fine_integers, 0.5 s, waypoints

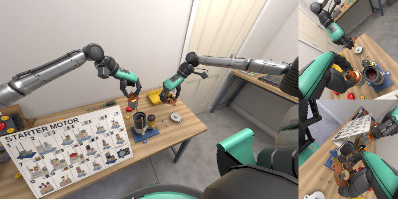R 424 -308 232, 0 -1 -100, 0 100 -1, 67, tips 15 6 124, 24 88 125, 6 87 125, -10 43 56, -22 42 51. L 455 -103 302, 1 0 -100, 0 100 0, 20, tips 14 -29 124, 23 -63 125, 6 -64 126, -10 -43 56, -22 -42 51. Base. Camera 84 -33 600, 69 -30 -67, -39 -92 1
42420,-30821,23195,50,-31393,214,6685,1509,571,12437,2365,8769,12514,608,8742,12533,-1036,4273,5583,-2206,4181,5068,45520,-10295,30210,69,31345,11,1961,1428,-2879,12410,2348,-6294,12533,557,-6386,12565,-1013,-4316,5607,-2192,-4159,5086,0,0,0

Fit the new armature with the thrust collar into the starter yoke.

42372,-30780,23157,76,-31413,153,5229,1492,1564,12440,2289,8263,12526,616,8336,12501,-1058,4300,5577,-2165,4181,5055,42399,-12010,28410,-29,31339,-58,465,1703,-5558,11405,2130,-4923,12034,537,-4999,11961,-967,-4195,5607,-2122,-4075,5171,-7,-13,3
